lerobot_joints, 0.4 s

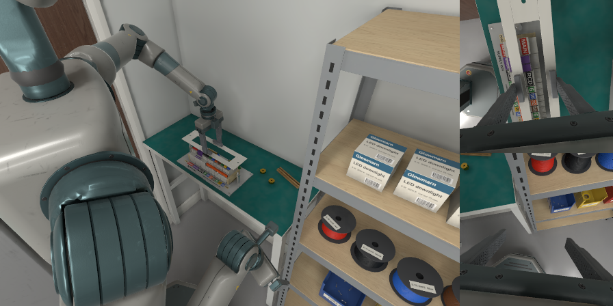R joints -18 9 -17 143 1 -95 20, 372 -161 133, 46 12 -88, 3 -99 -12, 128. L joints 85 65 -124 107 -107 54 -22, 479 440 112, 0 1 -100, 94 33 1, 83. Torso joints 901. Base. Camera 122 -442 883, 34 67 -66, 87 -49 -5
{"right_j1.pos": -17.7, "right_j2.pos": 9.0, "right_j3.pos": -16.7, "right_j4.pos": 143.0, "right_j5.pos": 0.7, "right_j6.pos": -95.0, "right_j7.pos": 19.7, "right_grip.pos": 100, "left_j1.pos": 84.8, "left_j2.pos": 64.6, "left_j3.pos": -124.5, "left_j4.pos": 107.0, "left_j5.pos": -106.8, "left_j6.pos": 53.8, "left_j7.pos": -21.6, "left_grip.pos": 65, "t1.pos": 900.7, "forward.pos": 0.0, "left.pos": 0.0, "turn_left.pos": 0.0}

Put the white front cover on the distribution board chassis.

{"right_j1.pos": -17.7, "right_j2.pos": 8.9, "right_j3.pos": -16.8, "right_j4.pos": 143.1, "right_j5.pos": 0.6, "right_j6.pos": -95.0, "right_j7.pos": 19.7, "right_grip.pos": 100, "left_j1.pos": 83.3, "left_j2.pos": 63.4, "left_j3.pos": -124.5, "left_j4.pos": 110.7, "left_j5.pos": -110.3, "left_j6.pos": 54.1, "left_j7.pos": -15.5, "left_grip.pos": 56, "t1.pos": 900.5, "forward.pos": 0.0, "left.pos": 0.1, "turn_left.pos": 0.0}
